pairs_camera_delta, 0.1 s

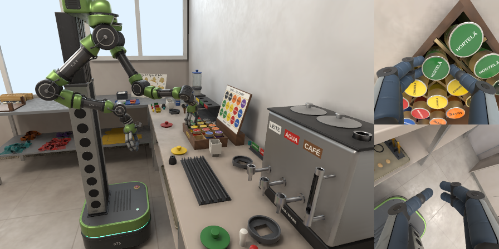R -292 133 1216, 27 93 -26, -32 -17 -93, 12, tips 0 -15 146, 12 14 147, -12 14 147. L 35 -4 1477, -1 94 34, 63 -26 73, 40, tips 0 29 144, 12 -29 146, -12 -28 146. Base. Camera 1358, 0 -94 -34

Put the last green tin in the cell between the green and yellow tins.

R: position x=+0 y=+0 z=+0 rotation rx=-0.1 ry=+0.0 rz=+0.0 grip=-1 thumb thumb_x=+0 thumb_y=+0 thumb_z=+0 index index_x=+0 index_y=-1 index_z=+0 middle middle_x=+0 middle_y=+0 middle_z=+0 | L: position x=+1 y=+1 z=+1 rotation rx=+0.0 ry=+0.0 rz=-0.1 grip=+2 thumb thumb_x=+0 thumb_y=+1 thumb_z=+0 index index_x=+0 index_y=-2 index_z=+0 middle middle_x=+0 middle_y=-2 middle_z=+0 | base forward=+0 left=+0 turn_left=+0.0
